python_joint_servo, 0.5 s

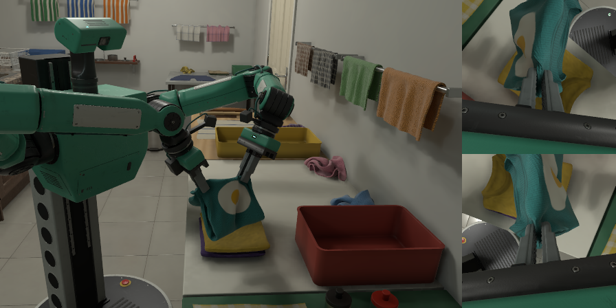R joints 126 35 -112 114 -65 51 3, 525 -32 210, 17 44 -88, 93 -36 0, 8. L joints 112 36 -102 94 -49 75 -59, 573 80 209, -17 -43 -89, -93 37 0, 9. Torso joints 504. Base. Camera 1055 -714 610, -52 78 -34, 83 56 3
right.servo_j([2.193, 0.608, -1.949, 1.993, -1.134, 0.889, 0.055])
right.gripper.move(0.008)
left.servo_j([1.959, 0.627, -1.777, 1.642, -0.857, 1.303, -1.021])
left.gripper.move(0.009)
torso.move(0.504)
base.move(0.000, 0.000, 0.000)

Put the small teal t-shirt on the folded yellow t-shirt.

right.servo_j([2.192, 0.608, -1.948, 1.991, -1.134, 0.891, 0.056])
right.gripper.move(0.005)
left.servo_j([1.957, 0.625, -1.776, 1.639, -0.855, 1.308, -1.025])
left.gripper.move(0.006)
